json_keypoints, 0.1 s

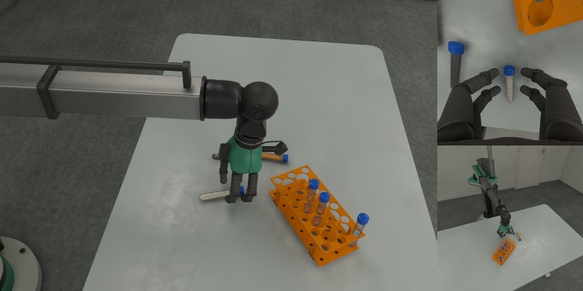R 707 701 27, -7 -14 -99, 89 -45 0, 36, tips 18 -26 146, 18 26 146, -18 26 146, -18 -26 146. Camera 1133 323 745, -55 43 -72, 61 79 0
{"arm": {"points": [715.3, 717.7, 145.3, 682.0, 713.2, 26.7, 732.3, 687.9, 27.0], "thumb": [18.4, -26.4, 146.3], "index": [18.4, 25.9, 146.4], "middle": [-18.4, 25.9, 146.4], "ring": [-18.4, -25.9, 146.4]}}

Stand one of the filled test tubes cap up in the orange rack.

{"arm": {"points": [715.2, 717.7, 138.0, 681.9, 713.3, 19.4, 732.4, 687.9, 19.7], "thumb": [18.4, -26.9, 147.1], "index": [18.4, 26.9, 146.8], "middle": [-18.4, 26.9, 146.8], "ring": [-18.4, -26.9, 146.8]}}
